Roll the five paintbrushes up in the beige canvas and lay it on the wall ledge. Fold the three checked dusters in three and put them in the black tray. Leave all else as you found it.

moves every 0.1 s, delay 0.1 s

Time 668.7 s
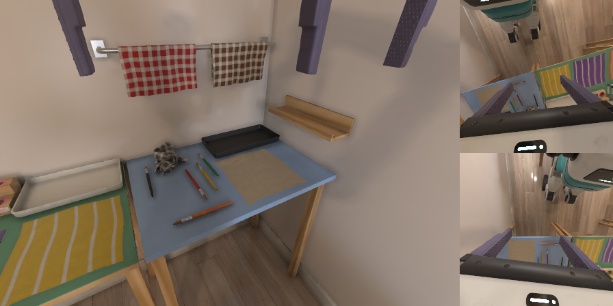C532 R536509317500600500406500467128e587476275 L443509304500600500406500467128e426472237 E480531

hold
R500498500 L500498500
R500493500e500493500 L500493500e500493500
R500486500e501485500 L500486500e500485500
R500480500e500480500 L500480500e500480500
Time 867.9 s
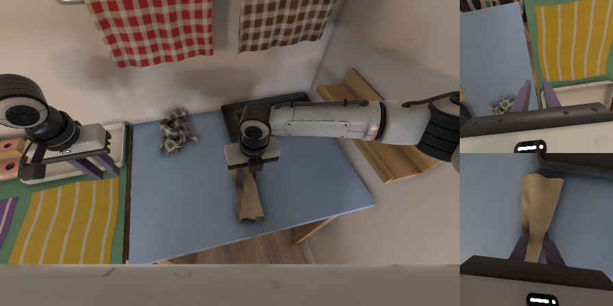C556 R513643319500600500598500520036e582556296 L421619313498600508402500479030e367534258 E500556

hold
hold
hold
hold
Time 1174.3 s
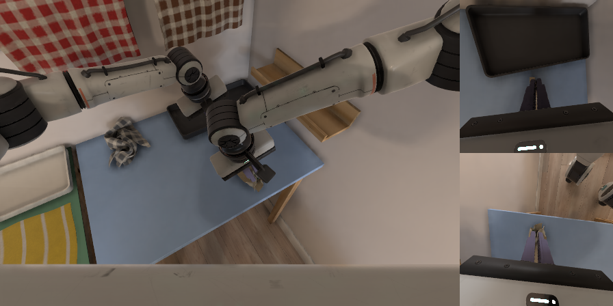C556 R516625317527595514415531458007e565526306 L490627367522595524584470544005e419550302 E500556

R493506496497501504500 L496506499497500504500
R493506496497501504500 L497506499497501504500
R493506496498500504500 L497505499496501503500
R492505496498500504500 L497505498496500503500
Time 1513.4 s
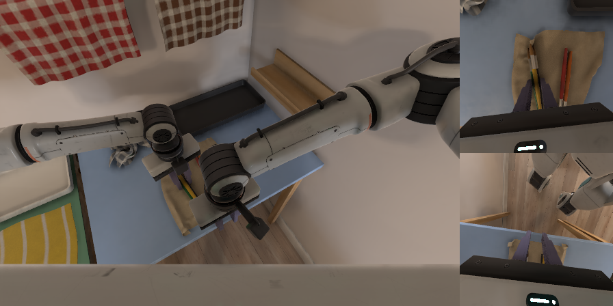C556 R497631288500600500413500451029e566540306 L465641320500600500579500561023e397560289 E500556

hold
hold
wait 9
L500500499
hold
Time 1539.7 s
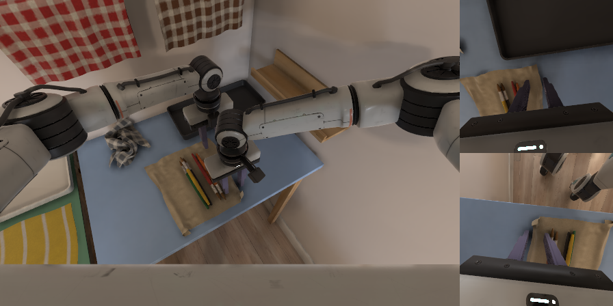C556 R502642317502600501411502454039e569545305 L485636354498600503587500549036e430557303 E500556

R501499500500498501500 L502505500
R501499500 L502505500
R500499500499499501500 L502506500499499500500
R500499500 L501506500
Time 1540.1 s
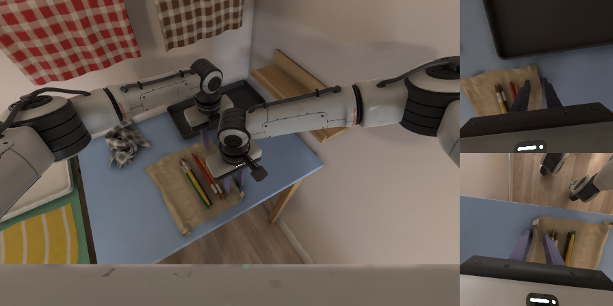C556 R502641317500600500412501453036e570545305 L485638354499600502587500550033e431558302 E500556

R500499500500499500497 L501506500
R500499500500499500497 L500506500
R500500500500500500500 L500505500
L500503500
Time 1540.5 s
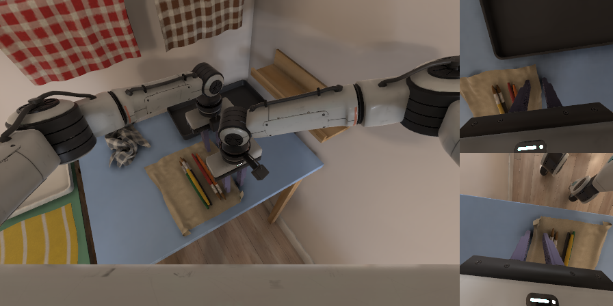C556 R502641317500600500412500452033e570545305 L486641354499600501586500550033e433559302 E500556

L500502500
hold
hold
hold
R500500500500500500489 L500500500500500499489
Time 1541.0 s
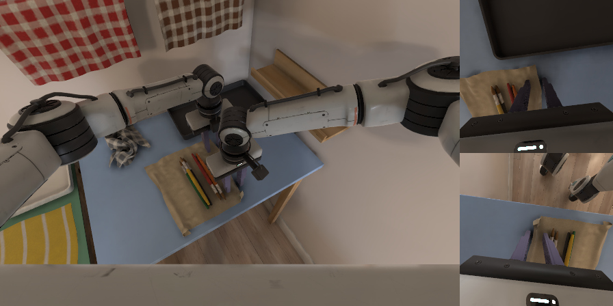C556 R502641317500600500412500452033e570545304 L486642354499600501586500550033e433559302 E500556

hold
hold
hold
hold
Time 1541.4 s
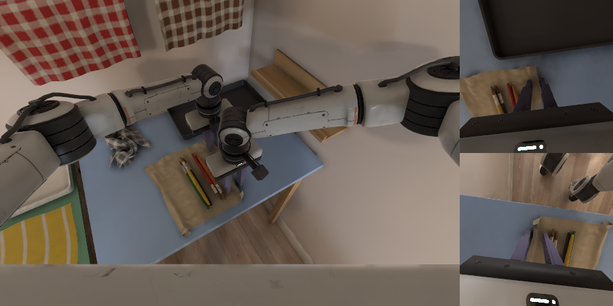C556 R502641317500600500412500452022e570545305 L486642354500600501586500550022e433560302 E500556

hold
R500500500500500500491 L500500500500500500491
hold
hold
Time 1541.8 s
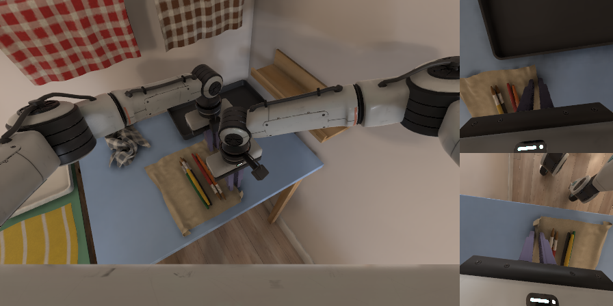C556 R502641317500600500412500452013e570545305 L486642354500600501586500550013e433560302 E500556

hold
R500500500500500500495 L500500500500500500496
hold
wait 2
R500500500500500500495 L500500500500500500493
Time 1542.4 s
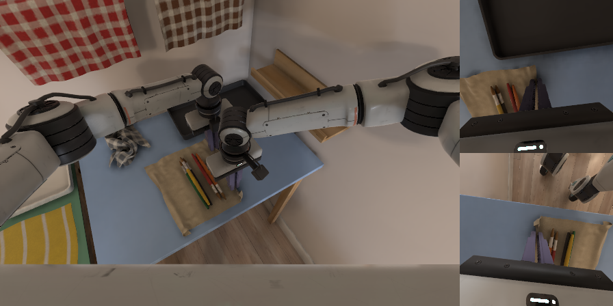C556 R502641317500600500412500452006e570545305 L486642354500600501586500550007e433560302 E500556

hold
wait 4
R500499500 L499499500
R500498500 L499497500500501501500
R499496499 L498494499
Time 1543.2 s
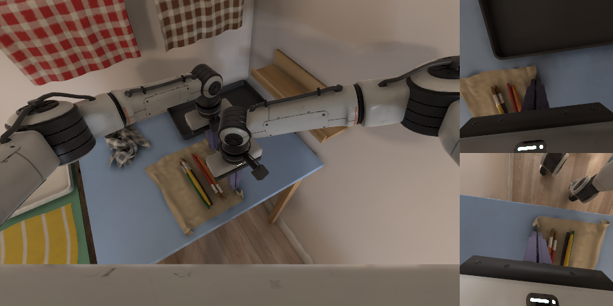C556 R502641317500600500412500452002e570545305 L485641354499600501587500550002e433559302 E500556

R498494499 L497492498501500501500
R497492499 L495490497
R497492498 L495490496
R497494497500499500500 L494490496500500500500
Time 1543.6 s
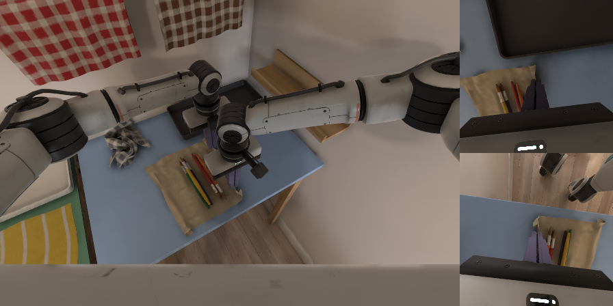C556 R501638317500600500412500452002e570544305 L484637353498600503587500550002e430558302 E500556

R496495497 L494491496
R495495497 L492492495500499501500
R495496497499499500500 L492493495
R495496497500498500500 L492493495500499500500
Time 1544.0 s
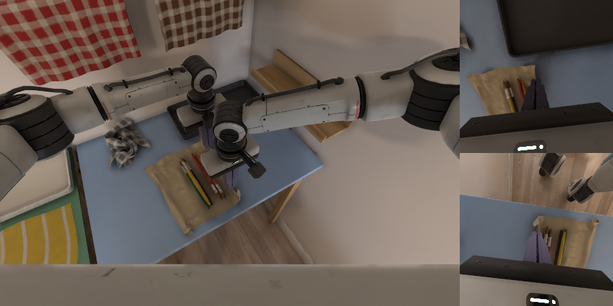C556 R499636316500600500413500451002e569542305 L481634351498600503586501550002e425557302 E500556

R495497497 L492493495
R495497497500499500500 L492493495500498500500
R495497497 L492494495e490495499
R495498497500499500500 L492496495e490495499
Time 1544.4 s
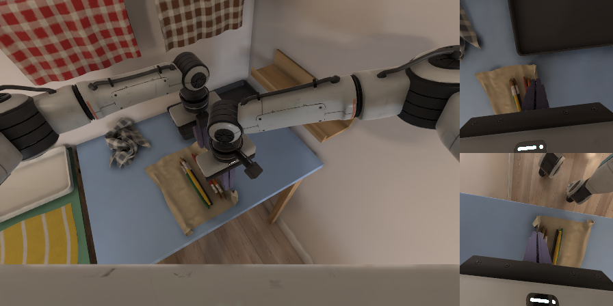C556 R497634314500600500414500449002e568542305 L477631349498600504585500552002e420556301 E500556

R495499497500498500500 L492498494499499500500
R495499497 L491499494
R496499497 L491500495500499500500
R496499497500499500500 L492500494500498500500
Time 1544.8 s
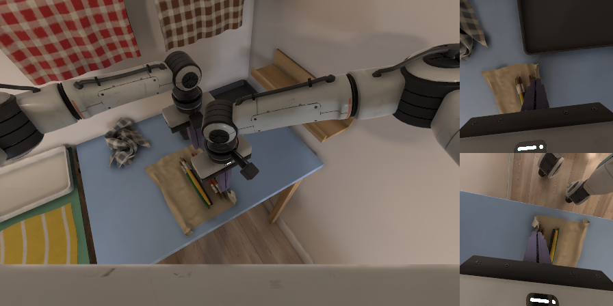C556 R495633313500600500415500448002e566542305 L473629346498600503585500553002e415554300 E500556

R496500497 L492500494
R496500497500499500500 L491500495
R495500497500499500500 L491501495500499500500
R495500497500498500500 L491503494
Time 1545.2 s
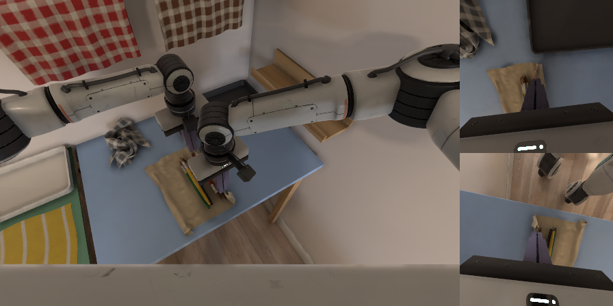C556 R493633312500600500416500446002e564542306 L470629344498600503584500555002e411554298 E500556

R496501497 L492504494500499500500
R496501497500499500500 L492504495500498500500
R495501497e495499500 L492504495
R495501497500499500500e495499500 L491505495
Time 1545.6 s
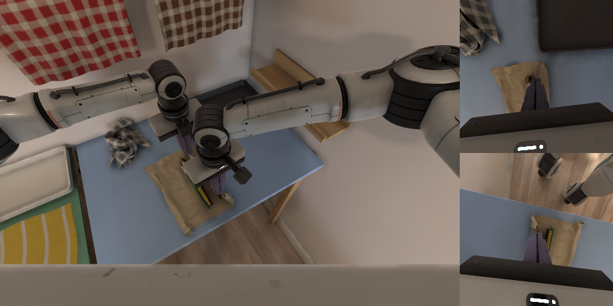C556 R491634310500600500417500445002e562542306 L466631342498600503583500556002e407555296 E500556

R496502497e496500500 L492505495499499500500
R496502498500499500500e496501500 L492505495
R495501498500499500500e495501500 L492504495500499500500
R494501496500499500500e494501500 L492503495
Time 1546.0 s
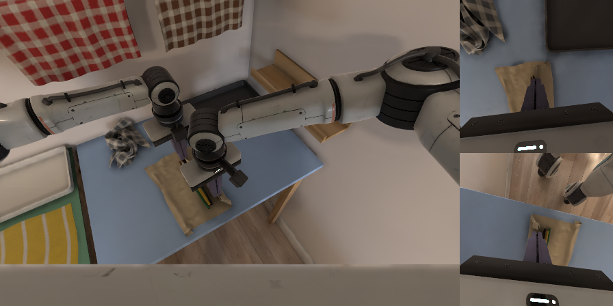C556 R489635309500600500417500444002e560542306 L462634339498600503582500557002e404556294 E500556

R493501495500499500500e493500500 L492502495500499500500
R493501495500499500500 L492502495500498500500
R493500496 L493502495
R493500496500499500500 L493502496
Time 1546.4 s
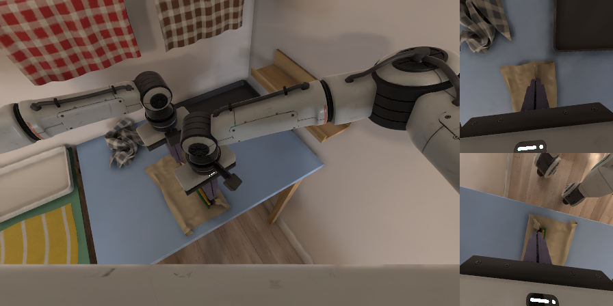C556 R486635307500600500418500443002e557543306 L459634337498600503581500559002e400556292 E500556

R494501496 L494501496
R496501497 L496500497
R497500498 L497500499
hold
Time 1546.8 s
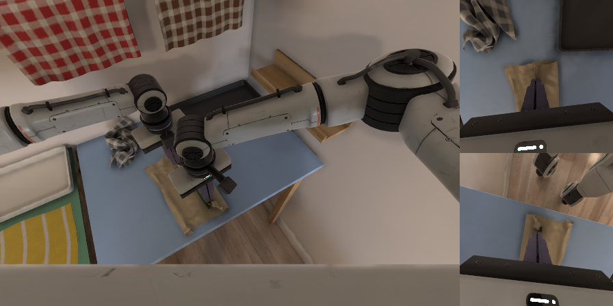C556 R484635306500600500419500442002e555543305 L456635336498600503581500559002e397556291 E500556

hold
hold
L500500499
R499501499 L499500499500499500500
R497501498 L498501498
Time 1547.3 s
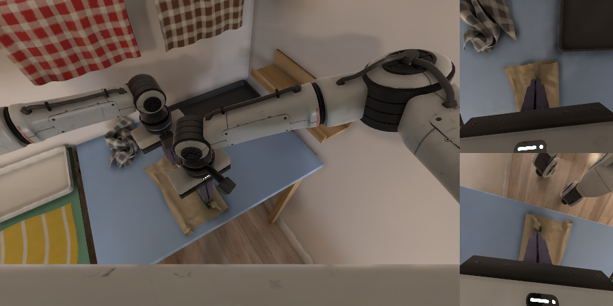C556 R483635306500600500419500442002e554543305 L456635336498600503581500559002e397556290 E500556

R496500498500499500500 L497501497
R496500497 L495501497
R495500496 L495500497
R495501497 L495500497
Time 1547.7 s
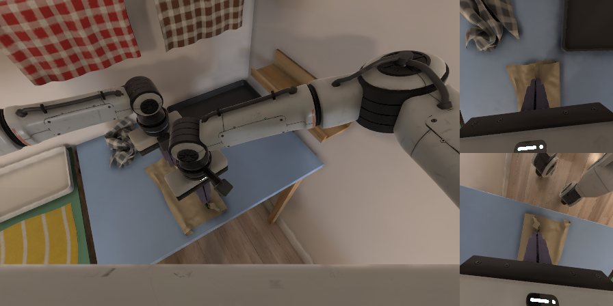C556 R482635304500600500419500441002e553544305 L454635334498600503580500560002e396556289 E500556

R495501498 L496500497500499500500
R497500498 L497501498
R498500499
hold
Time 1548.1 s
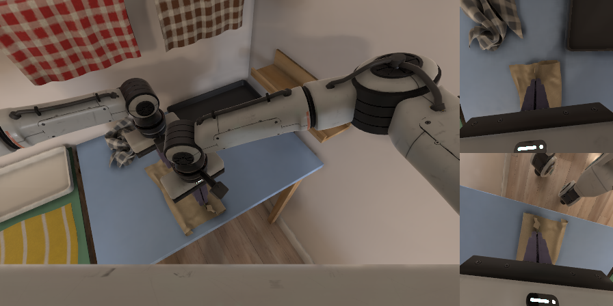C556 R480635304500600500419500441002e551544305 L453635333498600503580500560002e394556288 E500556

R500500500
hold
hold
hold
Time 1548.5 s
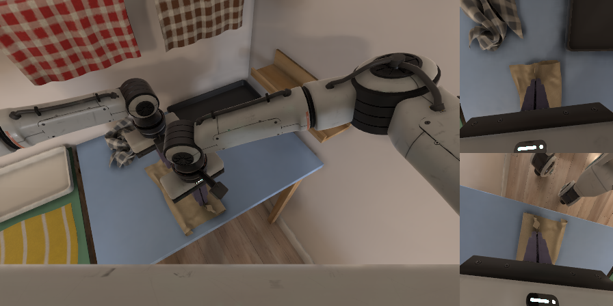C556 R480635303500600500419500441002e551544305 L453635333498600503580500560002e394556288 E500556

R500500500
hold
hold
hold
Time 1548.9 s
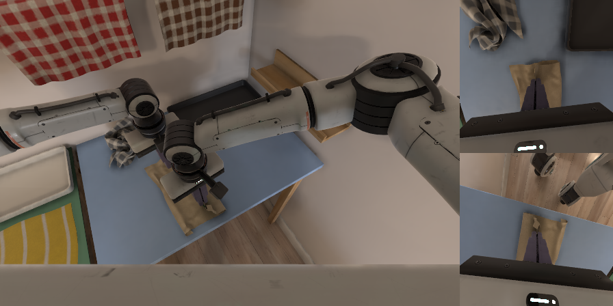C556 R480635304500600500419500441002e551544305 L453635333498600503580500560002e394556288 E500556

L500501500
L500503500
R499501499 L500504500
L500505500
R499501499 L500506500
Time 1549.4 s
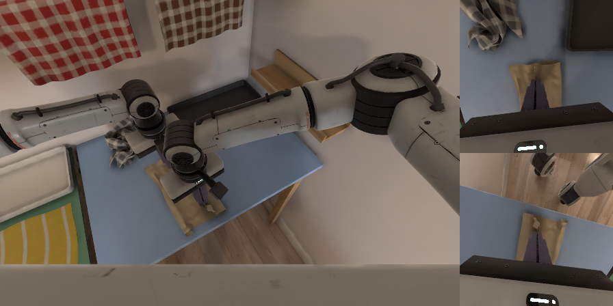C556 R480635303500600500419500441002e551544305 L453636333498600503580500560002e394557288 E500556

L501506500
R499500500 L501506500
L501505501
L502504501
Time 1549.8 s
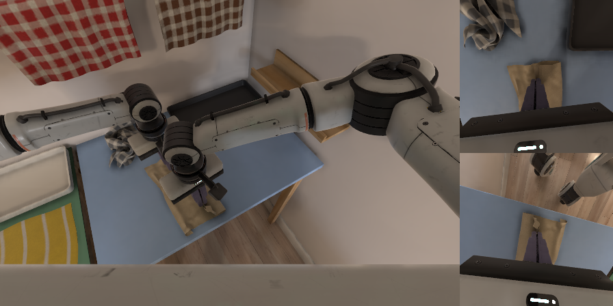C556 R479636303500600500419500441002e550544305 L453639333498600503580500560002e395558288 E500556

L502503501
hold
L500501500
hold
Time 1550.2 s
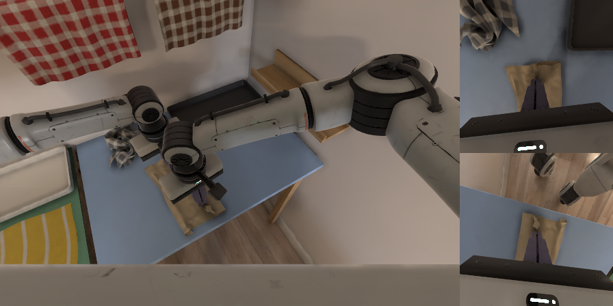C556 R479636303500600500419500441002e550544305 L454640334498600503580500560002e396558288 E500556

hold
R500500500499500500510 L498500500500500501510
R500500500499500500512 L497500499500500501512
R501501500 L497500499500500500500
L497500499
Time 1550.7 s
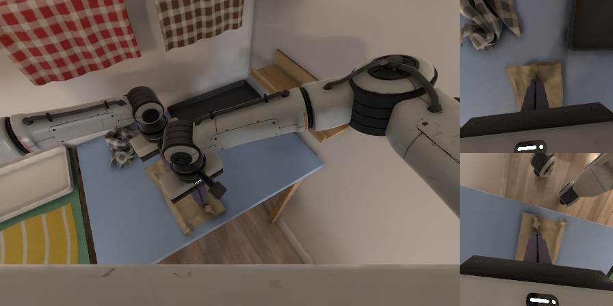C556 R479636303500600499419500441002e550545305 L453641334497600503580501560002e396558288 E500556

L499500499
hold
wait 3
R499500500 L500499500
R498500499 L500498500
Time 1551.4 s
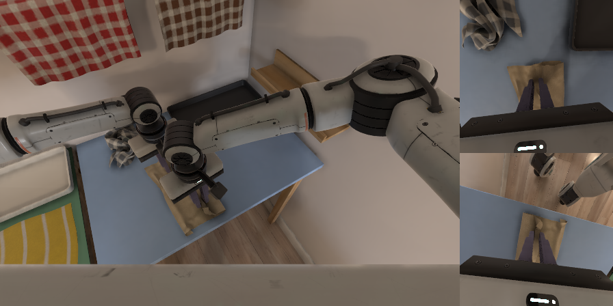C556 R479636303500600499419500441014e551545305 L453641333497600503580500560014e395558288 E500556

R498500498 L499497500
R497500498 L499496499
R496501498 L499494499
R495501497 L498494499
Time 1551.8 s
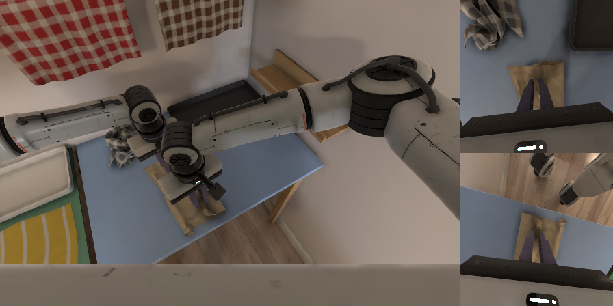C556 R479636303500600499419500441014e550545305 L452639333497600503580500560014e394558288 E500556

R495501497 L498494499
R496501497 L498495498500500500504
R496501497 L497496498
R496501498 L496497497499500500508
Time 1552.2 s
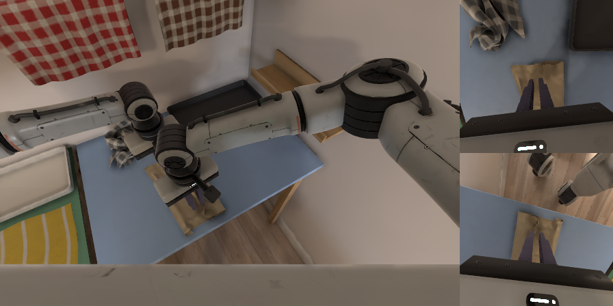C556 R477636301500600499419500441014e548545304 L452637332497600503580500560014e393557287 E500556

R496502498 L495497497
R496502498 L494498497500500500510
R496502498 L494499496
R496503498 L494499496500500500503
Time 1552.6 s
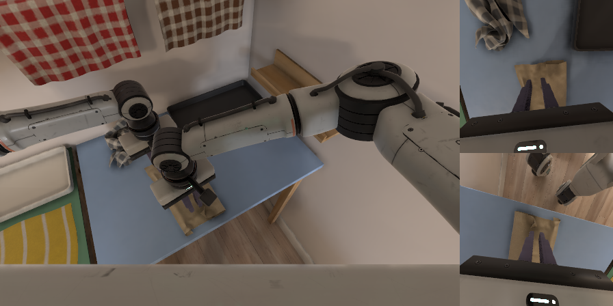C556 R475637300500600499419500441014e546546304 L449635331497600503580501560024e391556286 E500556

R497503498 L493500495
R497503498 L492501495499500499500
R497504498 L491502495
R497504498 L491502495499500499505
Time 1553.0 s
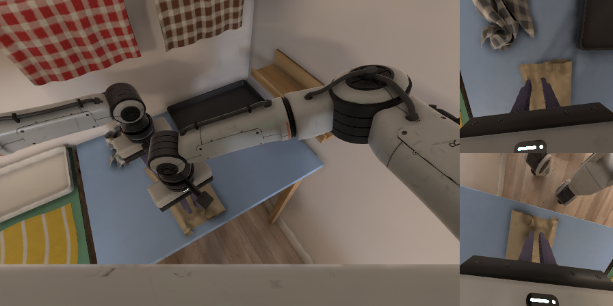C556 R473638299500600499419500441014e544547303 L446635329498600502580500560027e388555283 E500556

R497503498 L493502494
R496501498500500501505 L494501495
R496498497 L495501497
R495495496500500500511
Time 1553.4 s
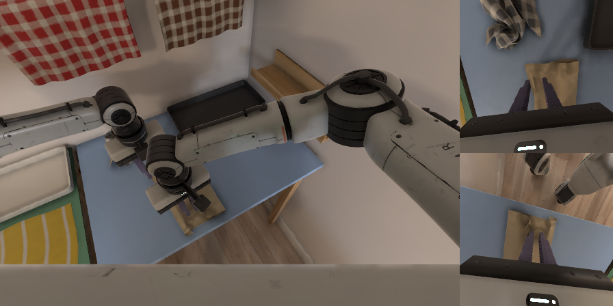C556 R472640299500600499419499441014e543548303 L443636327499600501580500560032e385555281 E500556

R494494496 L499500499
R494494496
R494495495501501500500
R493496495501502500505
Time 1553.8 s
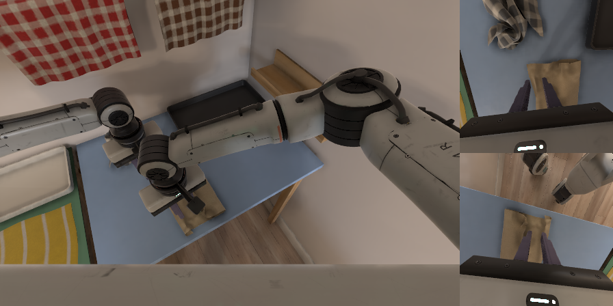C556 R469637297500600499419499441025e541547303 L442636326499600501580500560032e385555280 E500556

R492497494e490497498
R492498494500502500500e491497498
R493499495
R494499496500501500500
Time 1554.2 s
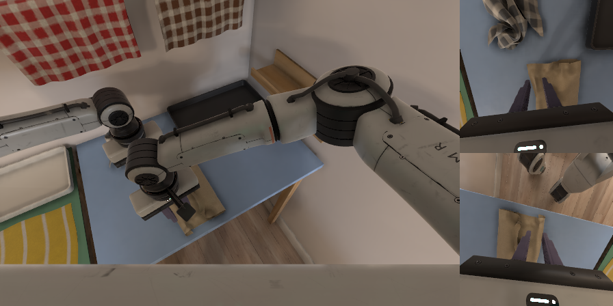C556 R466636294500600500417500444030e537546302 L442636326499600501580500560032e385555280 E500556

R495499497
R497500498500501500503
hold
hold
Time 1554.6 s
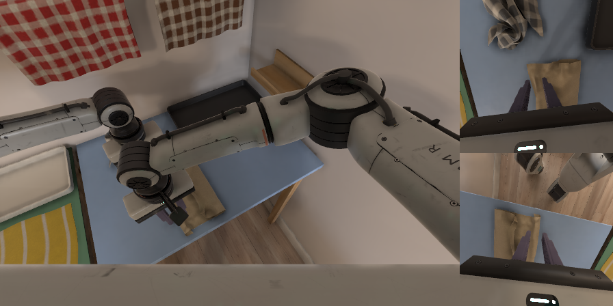C556 R464636293500600500417500445030e535547301 L442636326499600501580500560032e385555280 E500556

hold
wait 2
L500501500
R500502500500500500497 L500502500
R500504500 L500504500
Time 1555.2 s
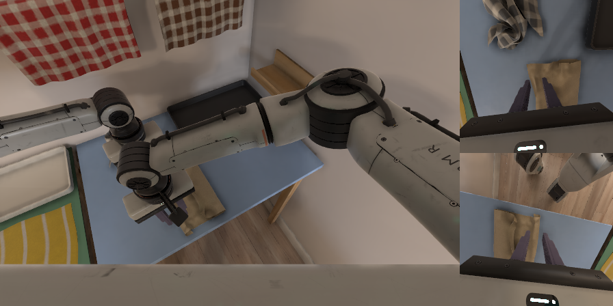C556 R464636293500600500417500445033e535547301 L442636326499600501580500560032e385555280 E500556

R500506500 L500505501500501500497
R500507500 L500506501
R500507500 L500507500
R500507500 L501507500
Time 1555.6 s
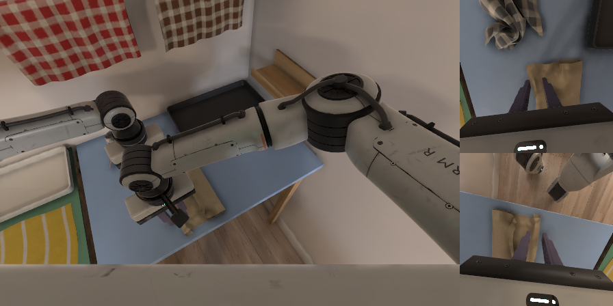C556 R464639293500600500417500445030e535548301 L442639327499600501580500560032e385556280 E500556

R500506500 L501506501
R500504500500500501497
R500502500 L501502500
R500501500
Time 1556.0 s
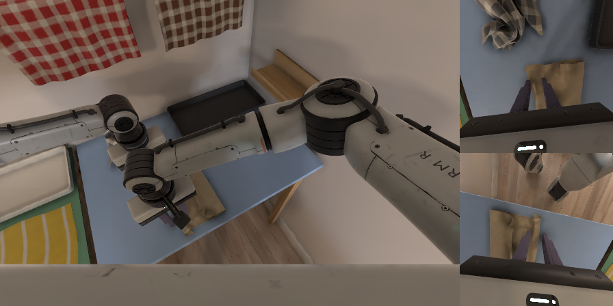C556 R464641293499600500417499445030e535550300 L442641327499600501580500560029e386557280 E500556

hold
hold
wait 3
R500501500 L499501500
R500502500 L499502500
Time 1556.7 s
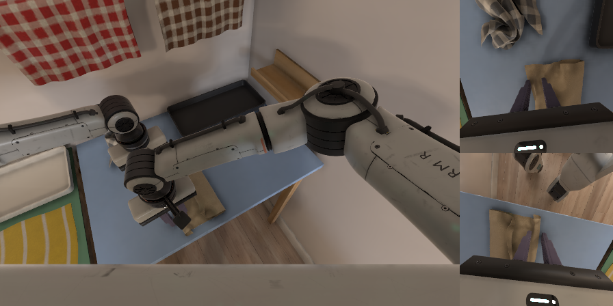C556 R464641293499600500417499445027e535550300 L443641327499600501580500560029e386557280 E500556

R500503500 L500504500
R500504500 L500504500
R500504500 L500504500
R500504500 L500504500500500500497
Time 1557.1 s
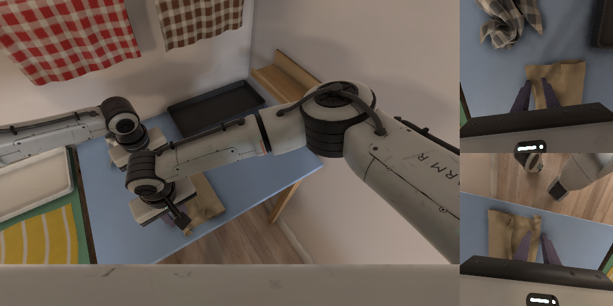C556 R464642293499600500417499445027e535551300 L442642327499600501580500560030e386558280 E500556

R500504500500500500496 L500504500500500500504
hold
R501504500500500500500 L500503500
L500503500500500500505
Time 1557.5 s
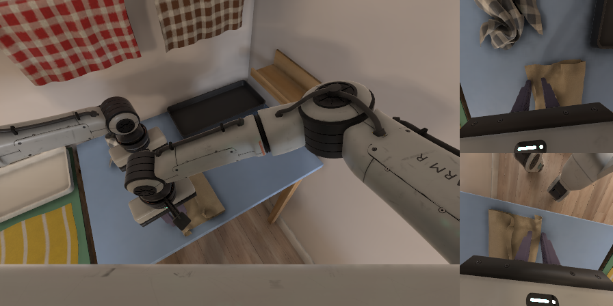C555 R464642293500600501417500445023e535551300 L442642327499600501580500560024e386558281 E500556

R500503500
hold
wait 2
R500503500500500500494 L500504499500499500505
hold
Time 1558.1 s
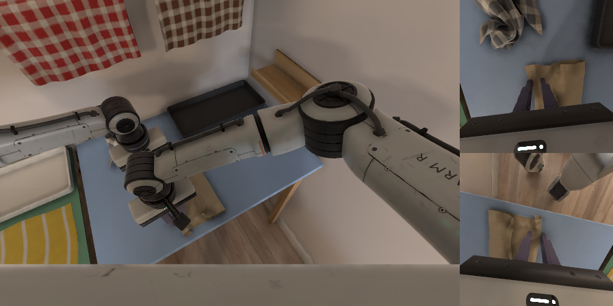C555 R464642293500600501417500445023e535551300 L442642327499600501580500560018e386558281 E500556

hold
hold
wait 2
R500504500499500501495 L500503499499500500495
hold
